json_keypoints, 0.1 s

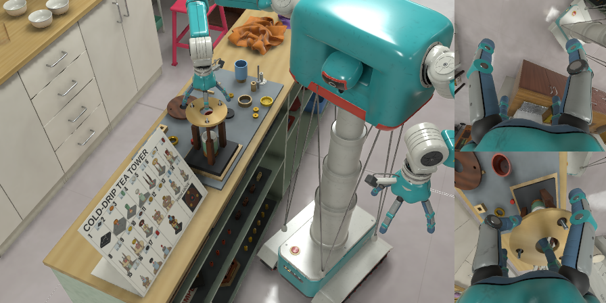R 346 -363 1045, 2 1 -100, 62 78 2, 41, tips 0 -26 122, 76 0 121, 0 28 122, -76 0 122. L 405 399 1214, 0 0 -100, 0 -100 0, 126, tips 0 73 123, 73 0 123, 0 -73 123, -73 0 123. Base. Camera 1105 620 2118, -44 -52 -73, -73 69 -5
{"right": {"points": [343.7, -364.0, 1165.4, 326.9, -386.4, 1044.9, 364.5, -338.9, 1046.0], "thumb": [0.0, -26.1, 122.1], "index": [75.9, 0.0, 121.4], "middle": [0.0, 27.9, 122.4], "ring": [-76.3, 0.0, 121.7]}, "left": {"points": [405.6, 398.7, 1333.5, 405.3, 325.6, 1213.5, 405.1, 471.7, 1213.5], "thumb": [0.0, 72.7, 123.1], "index": [72.8, 0.0, 123.1], "middle": [0.0, -72.8, 123.1], "ring": [-72.8, 0.0, 123.1]}, "base": [0.0, 0.0, 0.000]}

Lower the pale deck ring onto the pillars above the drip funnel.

{"right": {"points": [343.5, -363.9, 1144.4, 331.5, -380.4, 1023.9, 360.0, -344.4, 1024.9], "thumb": [0.0, 5.2, 103.2], "index": [75.5, 0.0, 121.8], "middle": [0.0, -16.1, 90.4], "ring": [-76.0, 0.0, 121.8]}, "left": {"points": [405.5, 398.6, 1333.3, 405.2, 325.6, 1213.3, 405.0, 471.7, 1213.3]}}
